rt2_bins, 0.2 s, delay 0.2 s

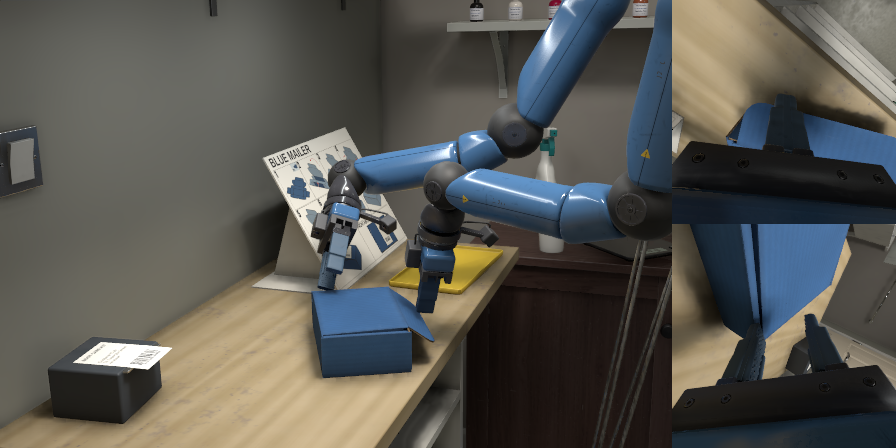R 566 -103 96, 9 81 -58, -34 57 75, 45. L 406 -76 52, 16 -24 -96, -10 96 -25, 0. Base. Camera 426 1293 541, 9 -97 -25, -100 -8 -3

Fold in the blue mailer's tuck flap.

0 128 128 128 128 128 128 119 128 128 128 128 128 128 255 128 128 128
